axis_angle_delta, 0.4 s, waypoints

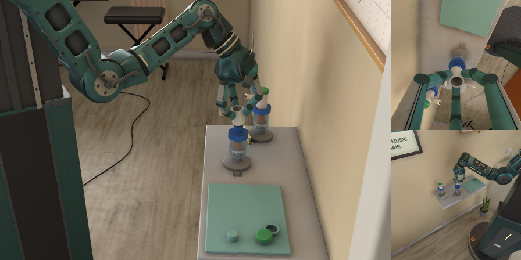R 73 473 150, -2 12 -99, -71 -70 -7, 23, tips 0 -18 152, 18 10 152, -18 10 152. Base. Camera 979 -113 702, -77 40 -49, 46 89 -1

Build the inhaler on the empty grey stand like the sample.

position: 0.0 0.1 -0.8; gripper: 0.8; thumb: 0.0 2.0 -1.1; index: -2.5 -1.5 -1.6; middle: 2.5 -1.4 -1.6
base: 0.0 0.0 0.0
